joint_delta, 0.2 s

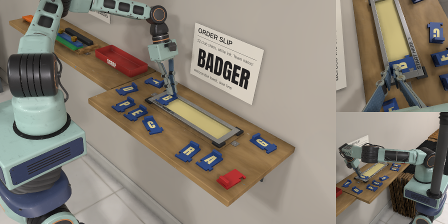R joints -57 76 -74 86 -128 -67 71, 569 53 41, 0 -39 -92, -100 -2 1, 9. Torso joints 426. Base. Camera -285 -796 752, 58 59 -56, 73 -68 6

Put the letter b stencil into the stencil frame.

R494498502515510517496491 B500500500
